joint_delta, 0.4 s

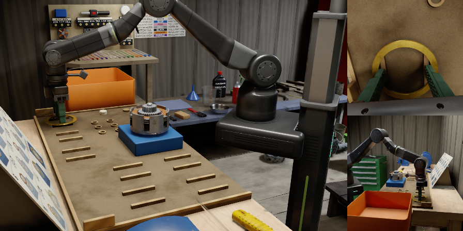R joints -38 65 45 0 70 -13, 644 379 914, 0 0 -100, -78 63 0, 64. Torso joints 500. Base. Camera -251 1359 1357, 41 -86 -32, -90 -43 2

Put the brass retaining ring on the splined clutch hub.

R491456528499515509502
